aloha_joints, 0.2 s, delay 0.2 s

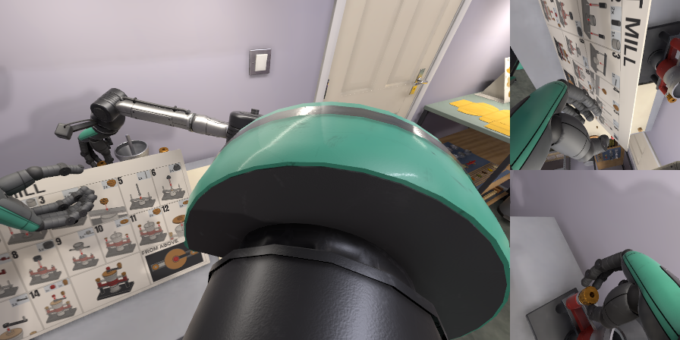R joints 52 61 -43 75 59 -57 18, 599 -466 154, 3 0 -100, 98 -17 3, 21, tips 6 29 124, 32 61 125, 12 67 125, -10 42 62, -22 41 56. L joints 82 -4 -75 66 103 -68 140, 419 -286 283, -27 -95 -17, 1 -18 98, 30, tips 15 -24 124, 21 -69 126, 4 -69 125, -12 -70 122, -28 -72 109. Torso joints 336. Base. Head -73 38. Camera 44 -83 565, 20 -76 -62, -96 -29 4
[1.428, -0.072, -1.306, 1.154, 1.801, -1.185, 2.442, 0.31, 0.015, -0.024, 0.124, 0.021, -0.069, 0.126, 0.004, -0.069, 0.125, -0.012, -0.070, 0.122, -0.028, -0.072, 0.109, 0.904, 1.059, -0.748, 1.302, 1.024, -0.996, 0.313, 0.21, 0.006, 0.029, 0.124, 0.032, 0.061, 0.125, 0.012, 0.067, 0.125, -0.010, 0.042, 0.062, -0.022, 0.041, 0.056, 0.336, 0.000, 0.000, 0.000, -1.279, 0.660]

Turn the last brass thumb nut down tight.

[1.428, -0.072, -1.306, 1.153, 1.801, -1.185, 2.441, 0.31, 0.015, -0.024, 0.124, 0.021, -0.068, 0.125, 0.004, -0.069, 0.125, -0.012, -0.070, 0.122, -0.027, -0.072, 0.109, 0.904, 1.059, -0.748, 1.301, 1.024, -0.996, 0.313, 0.03, 0.015, 0.041, 0.123, 0.026, 0.055, 0.123, 0.010, 0.058, 0.123, -0.010, 0.042, 0.063, -0.022, 0.041, 0.056, 0.336, 0.000, 0.000, 0.000, -1.278, 0.660]
